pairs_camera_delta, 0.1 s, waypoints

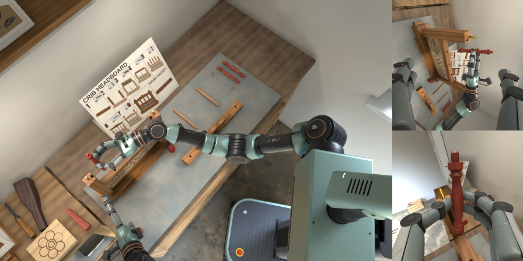R -345 109 1116, -87 49 -7, -45 -74 49, 13, tips 0 -16 145, 12 15 146, -12 14 146. L -245 262 986, -45 -43 78, -32 -74 -59, 126, tips 0 75 145, 12 -74 147, -12 -74 147. Base. Camera 1415, 0 -36 -93

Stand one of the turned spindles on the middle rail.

R: position x=+25 y=+13 z=+47 rotation rx=+6.8 ry=-6.3 rz=+11.0 grip=-13 thumb thumb_x=+0 thumb_y=+20 thumb_z=-9 index index_x=+0 index_y=-16 index_z=-7 middle middle_x=+0 middle_y=-15 middle_z=-6 | L: position x=+0 y=-1 z=+0 rotation rx=-0.2 ry=+0.1 rz=+0.1 thumb thumb_x=+0 thumb_y=+0 thumb_z=+0 index index_x=+0 index_y=+0 index_z=+0 middle middle_x=+0 middle_y=+0 middle_z=+0 | base forward=+0 left=+0 turn_left=+0.0
